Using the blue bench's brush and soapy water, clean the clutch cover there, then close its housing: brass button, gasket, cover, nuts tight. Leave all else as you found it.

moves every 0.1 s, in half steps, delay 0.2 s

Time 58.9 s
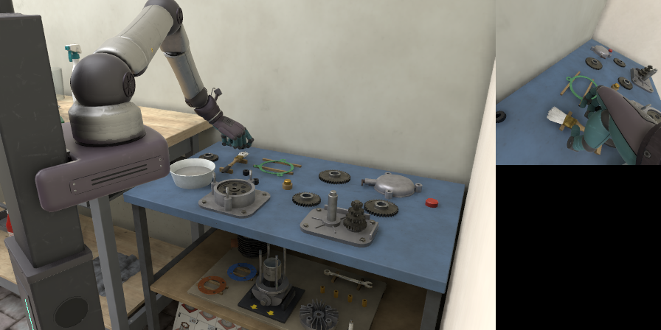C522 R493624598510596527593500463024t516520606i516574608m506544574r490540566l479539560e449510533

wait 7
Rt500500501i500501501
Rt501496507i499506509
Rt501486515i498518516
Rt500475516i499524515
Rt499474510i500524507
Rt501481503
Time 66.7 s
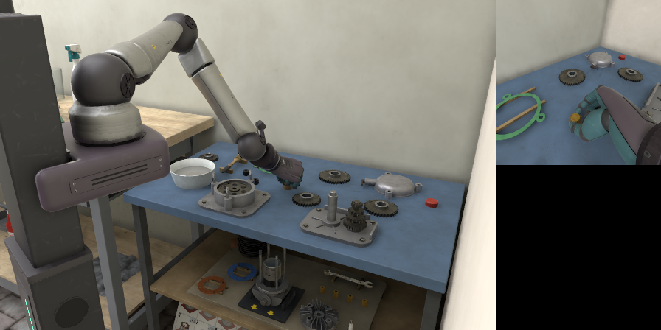C522 R533632546499582557600500502008t515531624i515563625m506544572r490540564l479539558e459521534

R498446496m500500497e488454492
R493426493502496501500m500500497r500500497l500500498e491432484
R475412483502492501500m500500497l500500498
R455408470500486500500m500500497r500501497l500500498
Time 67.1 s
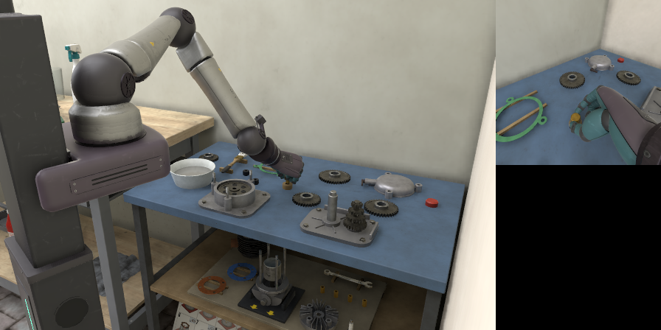C522 R533627546499582557600500502007t515531624i516563625m506544569r490540560l479540555e457517533

R428422456500484500500e467422478
R410444447500482500500m500500497l500501498e462444484
R398468441500482500500e461470493
R393484437502482501500m500501498r499501499e466488501
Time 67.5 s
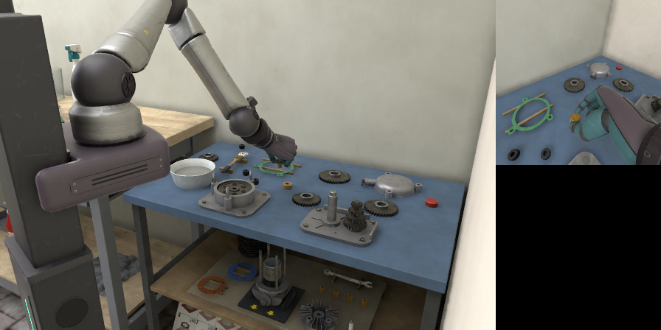C522 R524612541495582557600500509007t515531624i516563625m507544565r491541558l479540553e454502529

R391494436502482501500e471502507
R393502437502482501500e478518512
R409520446500482500500i502487496r500501499l500501499e488540518
R428536456500486500500e496562524
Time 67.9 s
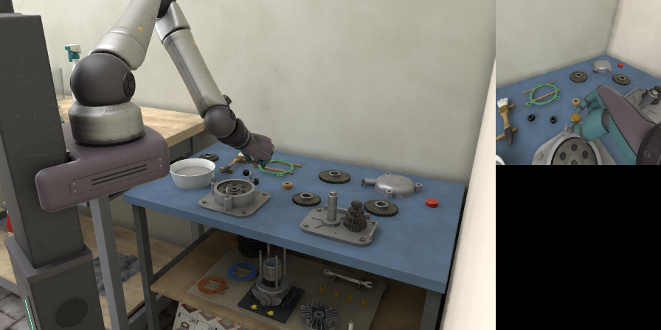C522 R506609531489582556598500520008t515531624i516563625m507545563r490542557l479541551e447499529

R454546471
R475546483
R491534492502498501500
R498522496
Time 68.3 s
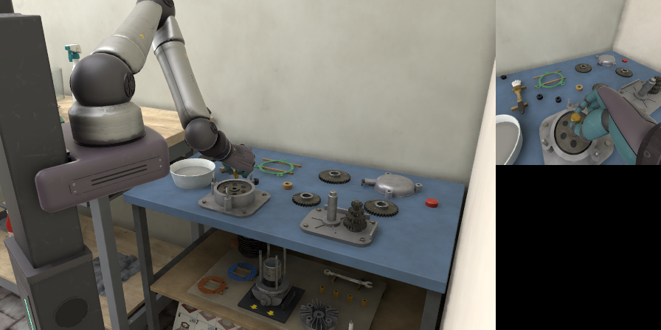C522 R494614525485582555596500527008t515531624i516563625m507545563r490542556l478542551e445507533

hold
R501504498
hold
hold
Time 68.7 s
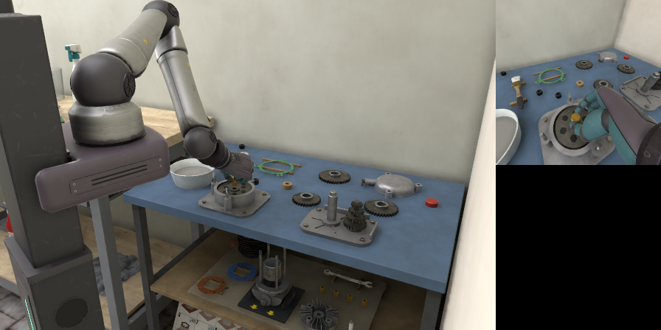C522 R493619524484582555596500527008t515531624i516563625m507545563r490542556l478542551e447513534

R499498497
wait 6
R498506499
R496514502498500499500
R496520502
R497518501
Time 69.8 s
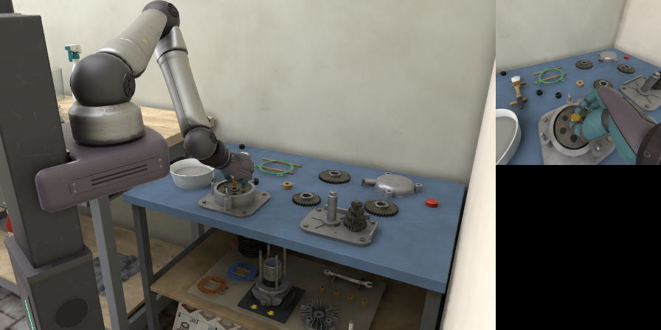C522 R493619524484582555596500527008t515531624i516563625m507545563r490542556l478542551e447513534

R499516497
R499516497
R499514497
R499512497
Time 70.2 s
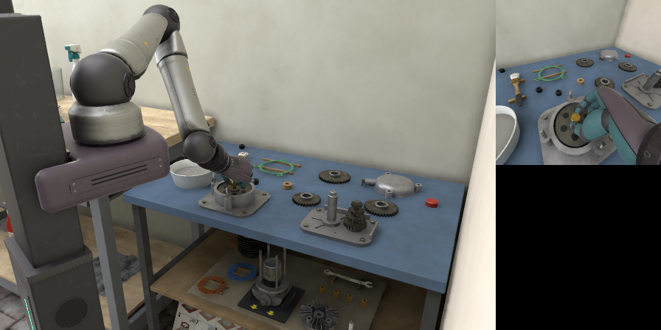C522 R493623525485582555596500527008t515531624i516563625m507545563r490542556l478542551e447516535

Rt502513496r500501500
hold
hold
Rt502510497i501490497
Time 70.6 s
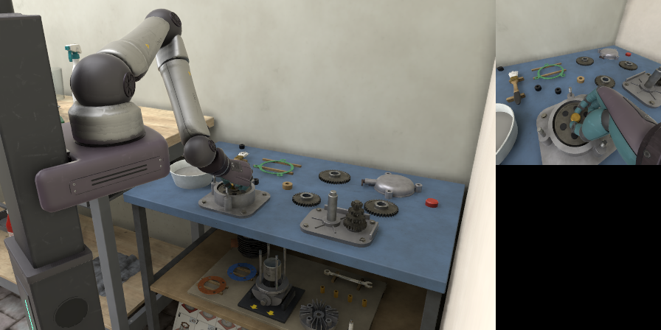C522 R493625525485582555596500527008t515531624i516563625m507545563r490542556l478542551e448518536

Rt500503499i500497499
Rt500499500i500501500
Rt499497500i500503500
Rt500495500i501505500
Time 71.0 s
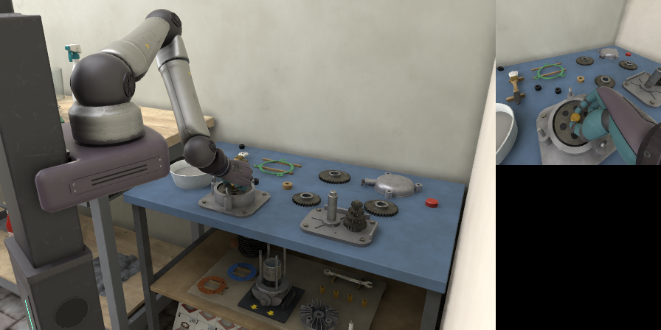C522 R493625525485582555596500527008t516531624i516563625m507545563r490543556l478542550e448518536

Rt500493500i500506500m500499505r500498503l500498504
Rt500495500m500498507r500499503l500499503
Ri499502500m500498508r500498507l501498506
Rm500500506r500499504l501499503
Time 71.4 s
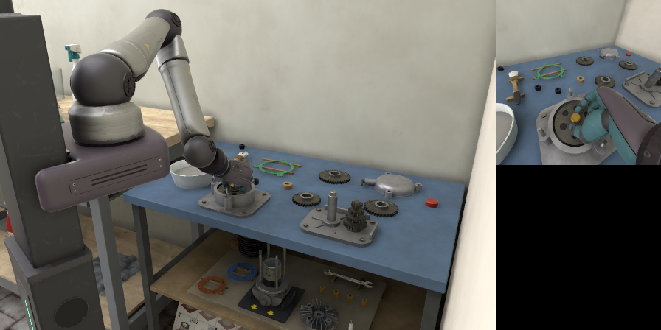C522 R493625525485582555596500527016t515526624i516568625m507544564r490543556l478541551e448518536

Rm500501504l500500502
R499494497m500500502r500500502l500500502
R499482497m500500502e492486497
R499468497r500500502e490470493
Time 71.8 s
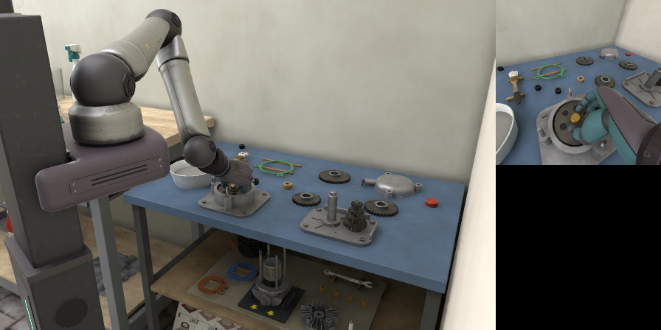C522 R493625525485582555596500527019t515523624i515570625m507543572r490541562l479539556e448518536

R495448497r500500502l500500502e478448490
R487432494e473430482
R480432491e471428478
R475446490r500499501e472440481
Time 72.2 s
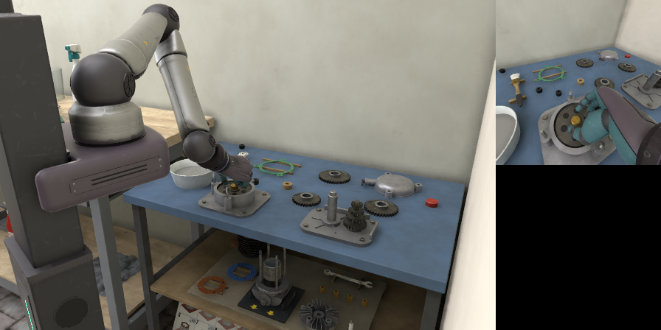C522 R492621525485582555596500527019t515523624i515570625m507543574r490541564l478539558e446514535

R480464491e478462485
R485478494e484478492
Re491490496
hold
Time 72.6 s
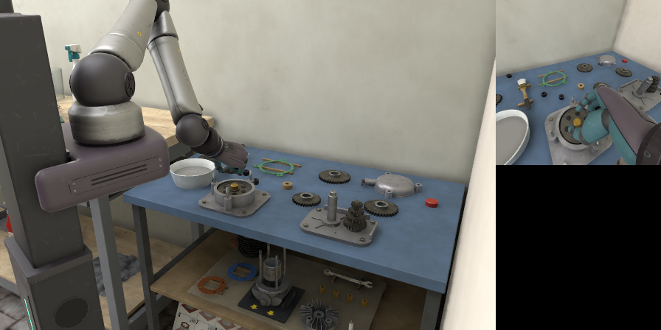C522 R489611524485582555596500527019t515523624i515570625m507543574r490540566l478540559e442503532

hold
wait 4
R501500496
hold
hold
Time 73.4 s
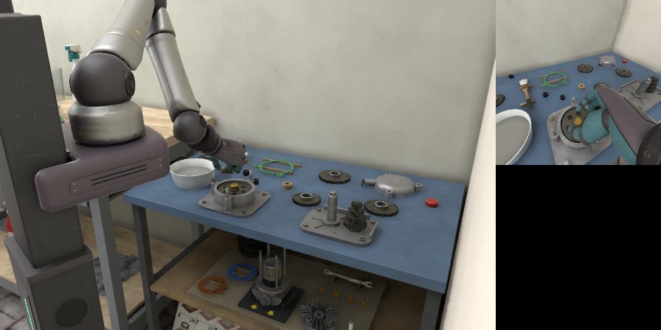C522 R488610524485582555596500527019t515523624i515570625m507543574r490540566l478540559e440502531

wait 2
Rt499496501i499505501
Rt499486502i499517502
Rt500474501i500527500
Rt501470498i501526498
Rt501477497i501520497
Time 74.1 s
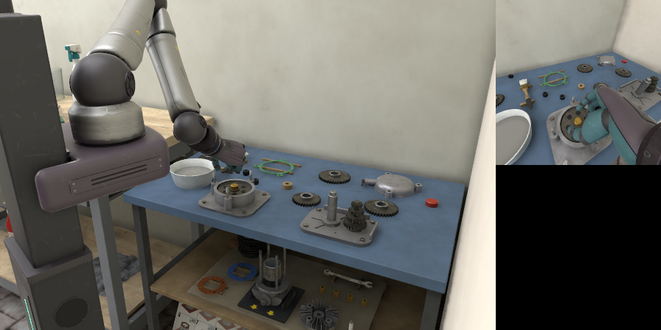C522 R488610523485582555596500527022t515521625i515573626m507543574r490540566l478540559e441502531

hold
hold
hold
hold
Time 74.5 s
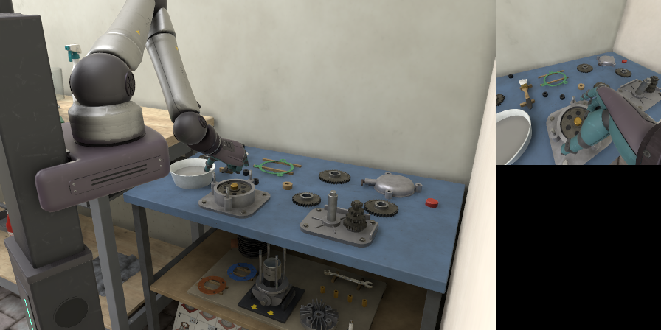C522 R488610523485582555596500527070t515489623i515604624m507543574r490540566l478540559e441502531

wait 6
R501482498t500510502i500490502
R503466502500498500500t500516500i500482498
R518450517496488499500t500515499i500483497
R536448539491472496500t500511495i500487489e494426459
R563458567484450492500t500510489i501488485e510444468
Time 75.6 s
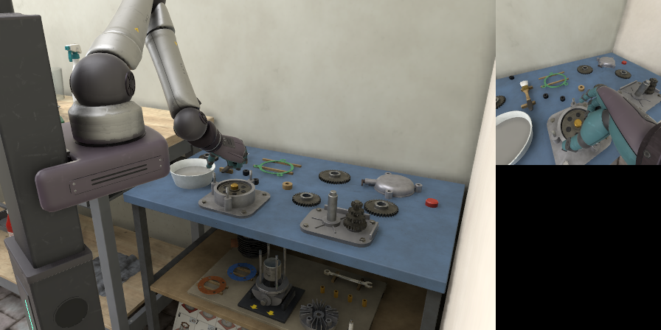C522 R488607524484582555596500528053t516500624i515591624m507543574r490540566l478540559e440499530

R582474589476432486500t500511484i501489487e524476482
R594488600472422481500t500510487i500497493e537504499
R596494604472418477500t500505492i500498498e541526511
R595496603476416472500t500503498e545546519
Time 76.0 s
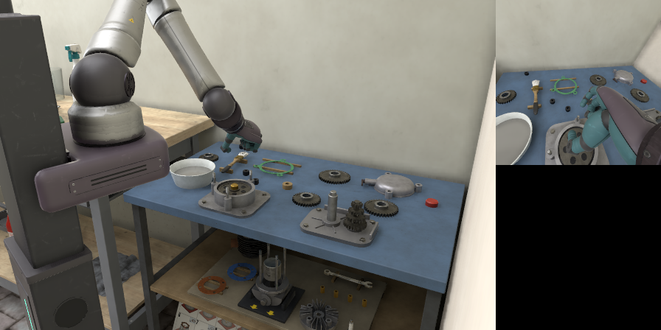C522 R499601535474588540583500555031t516514611i516576608m507543574r490540566l478540559e441489525

R592500603480414469500i500496499e549560524
R590512602485414468500t500503500i501495499m500500498r500501498l501500498e557574526
R585528599488416468500t500501500i500499500m499500500r500501500l501499500e565588525
R572558583494416467500t501501499i500501500e569602523
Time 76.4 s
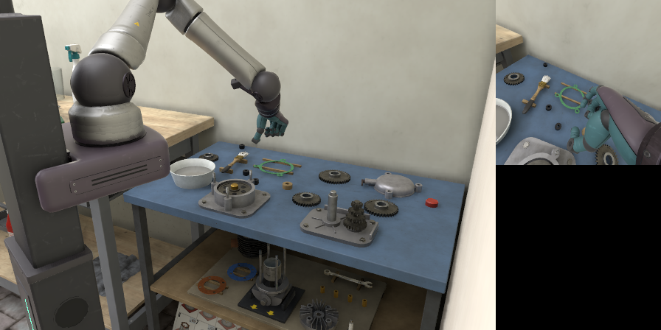C522 R515601553476596513546500589026t516518607i516574607m507543574r490540566l478540559e449495527

R555586566496418466500r500500501
R531606540500432471500l500500501
R513610521505450479500
R502596504505472486500
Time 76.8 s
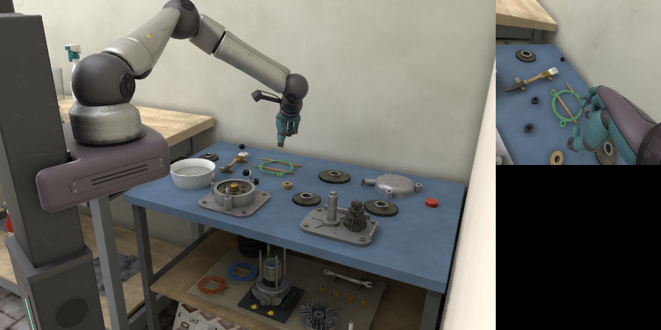C522 R528612566492600499498501600025t517519606i517574607m506543574r490541566l479539559e460512531

R498574499504486493500
R499548497
R499528497
hold
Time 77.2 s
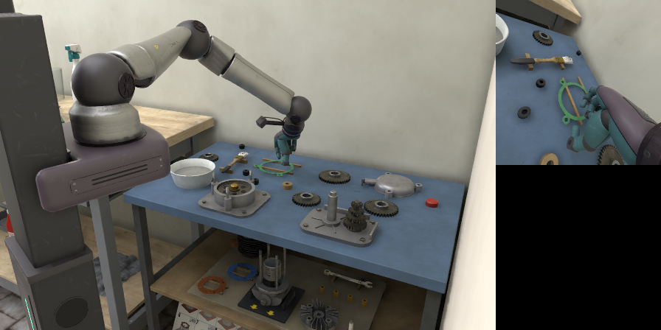C522 R529627568500600500481500598025t517519606i517574607m506543574r490541566l479539560e466525532

R499504497
hold
hold
hold
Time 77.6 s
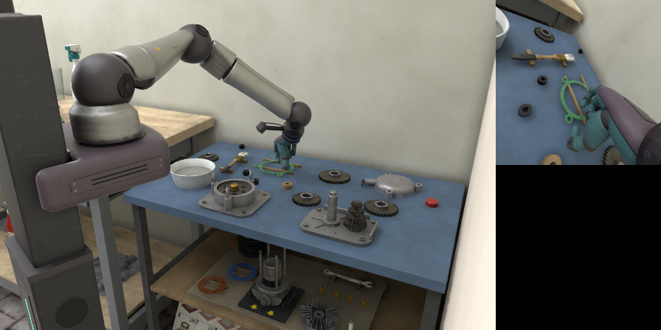C522 R529630568500600500481500598025t517519606i517574607m506543574r490541566l479539560e468527532

R497510498
R497522498
R497528498500502500500
R497526498
R497524498
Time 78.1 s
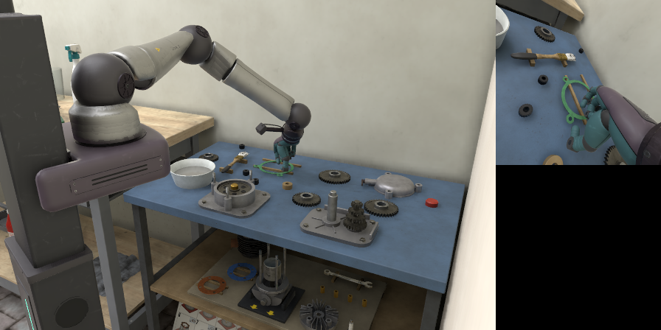C522 R529632568500600500481500598025t517519606i517574607m506543574r490541566l479539560e468528532

R498524499500500500500
R501520498
R501514498
hold
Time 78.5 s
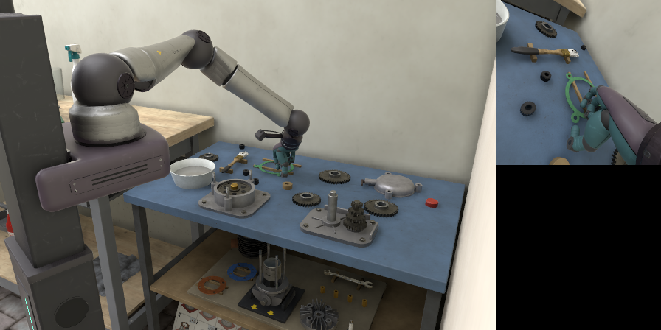C522 R529637568500600500481500598025t517519606i517574607m506543574r490541566l479539560e468531532

hold
hold
Rt500504500i500495500
hold
hold
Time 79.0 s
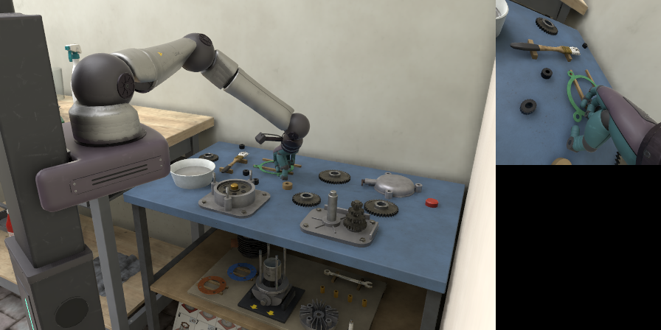C522 R529639568500600500481500598025t517519606i517574607m506543574r490541566l479539560e469533531

Ri500495500
Rt500501500
Rt500503500i500495500
Rt501504500i501495500
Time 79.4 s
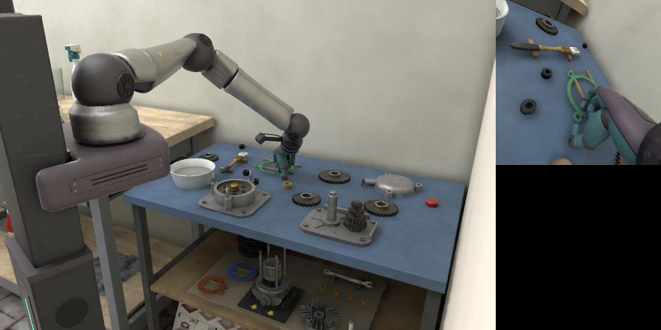C522 R529639568500600500481500598019t517523606i517570607m506543574r490541566l479539560e469533531

Rt501504500
Rt501504500i501495500
Rt500500499i500498499
Rt500503499i500496498m501500498r500500498l500500498
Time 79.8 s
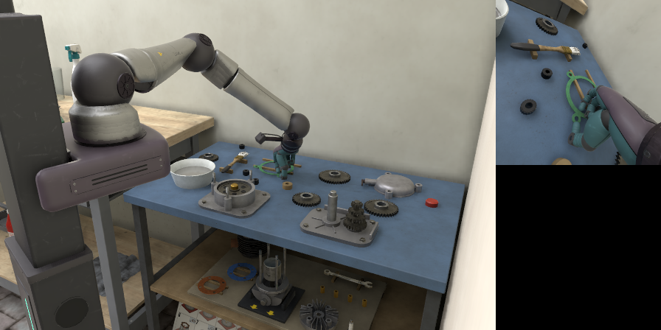C522 R529639568500600500481500598013t517526606i518565608m506543574r490541566l479539560e469533531

Rt500503498m501500497r500500497
Rt500504499i501495498l501500497
R499500497m500500497r500500497l501501497
Rm500500497r500500497
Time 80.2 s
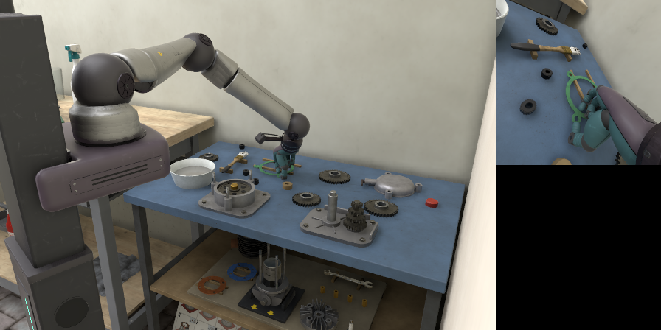C522 R529639568500600500481500598013t517526607i517565608m506543572r490540564l479539558e469533531

Rm500500497l500500498
R499498497m500500497r499500497l500500498
hold
Rm500500497r500501498l500501498
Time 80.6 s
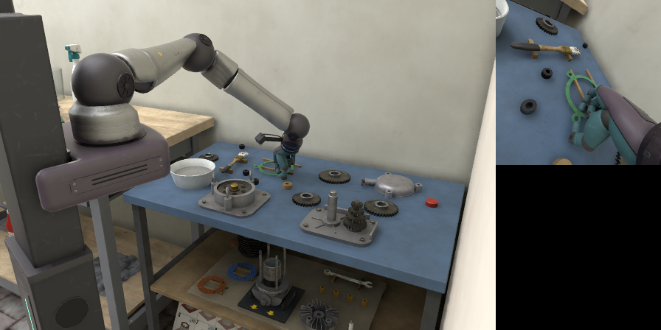C522 R529639568500600500481500598013t517527607i518565608m507543569r491540561l479540555e469533531

R499494497
R499486497
R499478497m500501499r499501499l500501499
R499474497
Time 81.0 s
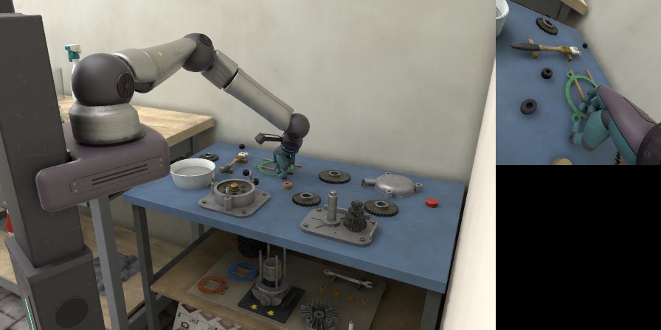C522 R529639568500600500481500598013t517527607i518565608m507543566r490541559l479540553e469533531

R499464497e491484503
R501450498e485478504
R497430493500502500500e478460504
R490412483502506501500e470436501
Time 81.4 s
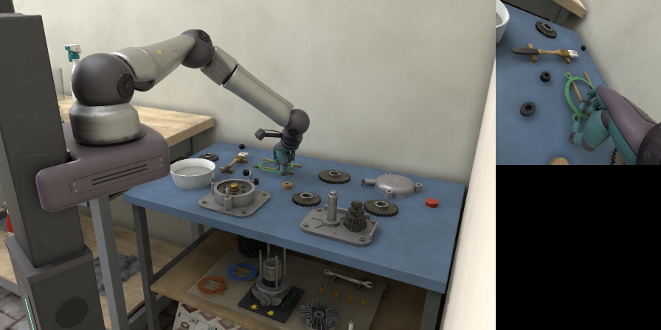C522 R529635568500600500481500598012t517527607i518564608m507544565r490542558l478541552e468530532

R475404462502510501500
R459412436502514501500
R443432413502516501500
R433456399503516499500
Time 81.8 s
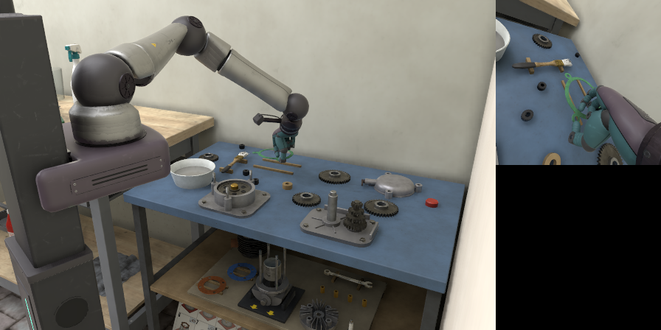C522 R527621566500600501484499599012t517527607i518564608m507544565r490542558l478541552e463520532

R429478391503516499500t500503499i500497499r500501499e454444493
R426490388502516501500t500503501i500497502m500500510r500498508l501498507e461458493
R425498386502516501500t500503501e467468495
R425498386502516501500t500504501i500497501e476472493
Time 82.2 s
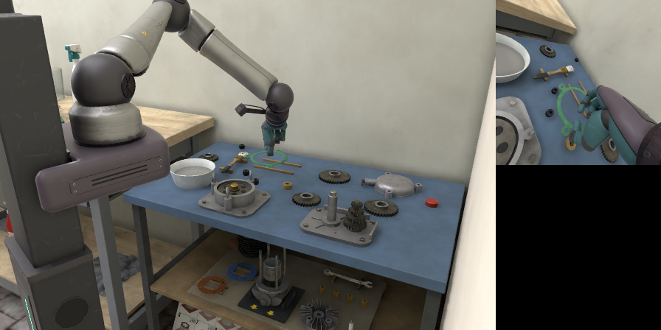C522 R517612550501600502494498600007t517530605i519559606m507544565r490542558l478541552e454506531

R432500394503514499500t500504500i500495500e483478496
R454500428500510500500t501504500i501495500l500500501
Rt500504500i500495500
R494500491i500497500
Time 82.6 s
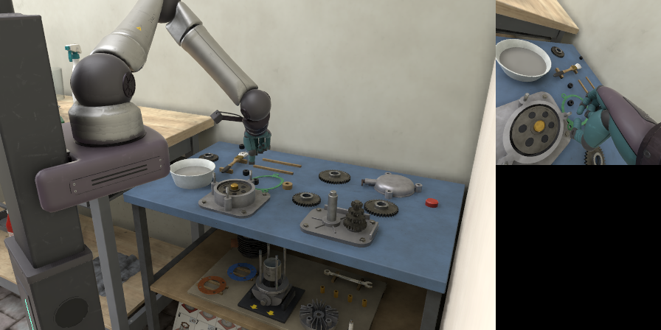C522 R504612532501600504503496600000t517534606i519555608m507544574r490540566l479539559e449501530

Rt500503500
R499498497t500504500
Rt500498500i499507500
R499486497t499485499i498519499
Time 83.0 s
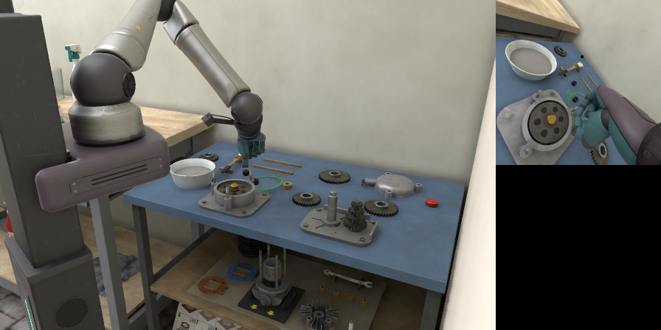C522 R501612527501600503506497600000t517538607i519551608m507544574r490540566l479539560e449501530

R500470500500504500500t499483500i498521499
R494460515500520500500t499485500
R490460537500540500500
R482472555500562500500e403456483
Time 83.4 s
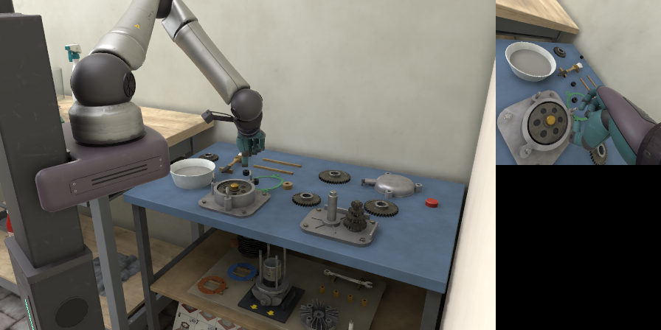C522 R501609528501600503507497600017t517525607i517570608m507544574r490540566l479539560e448499529

R481484567499578502500e390462481
R481494571499586502500e388470477
R480498573499590502500e400472473
R480504573500592500500
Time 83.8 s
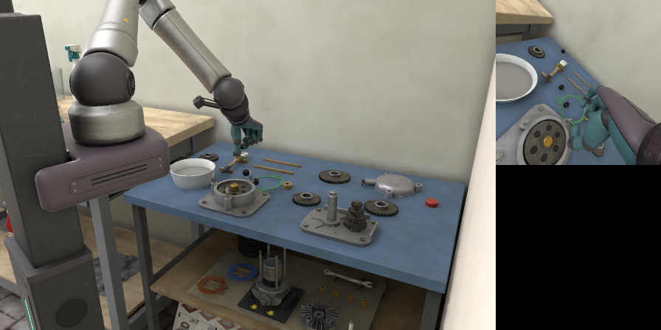C522 R499605537501600502542498591023t516521607i517573608m507544574r490540566l479539560e434491526

R481510571500594500500
R481524567499594502500
R483536561499592502500
R485552548499592502500
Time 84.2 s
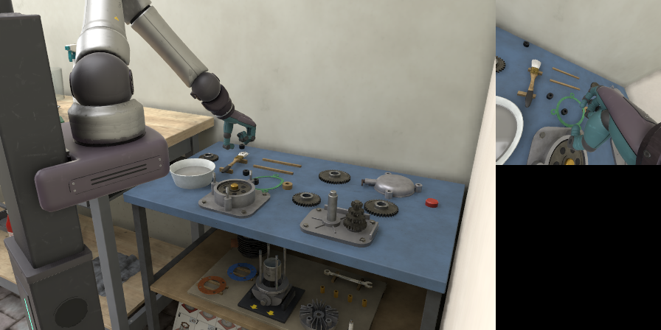C522 R496606550501600501583498556023t516521607i517573608m507544574r490540566l479539560e420487522

R486562534499590502500
R491572520499584502500e510574543
R495578511499572502500e517578543
R498574503500548500500e517572536
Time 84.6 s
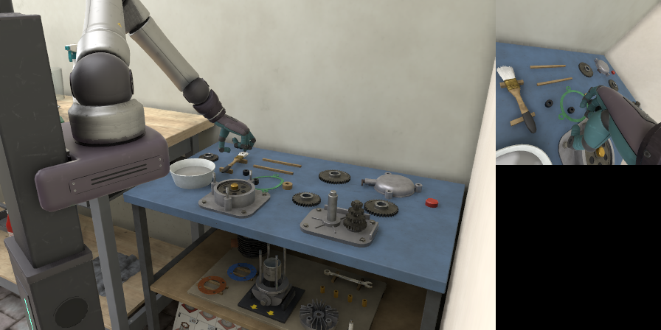C522 R493615559500600501600500505023t516521607i517573608m507544574r490540566l479539560e418493525

R498564499500524500500e508560527
R498544496500508500500
R501526496
R502512497
